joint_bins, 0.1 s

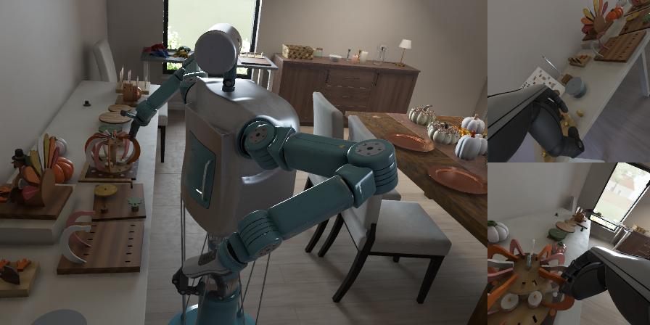R joints 76 120 -116 118 26 -62 151, 156 -672 168, 29 -16 -94, -40 -92 3, 0, tips 15 39 125, 24 54 126, 6 55 125. L joints 53 114 -68 118 124 -38 -46, 318 453 282, 0 0 -100, -82 57 0, 20, tips 17 -22 106, 17 -71 108, 6 -44 74. Torso joints 385. Base. Camera 601 1005 907, -49 -76 -43, -86 49 11

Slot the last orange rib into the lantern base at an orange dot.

128 127 126 127 126 129 130 0 128 128 128 128 128 128 128 128 128 128 128 128 128 128 128 128 53 128 128 128 128 128 128 128 128 128 128 128 128 128
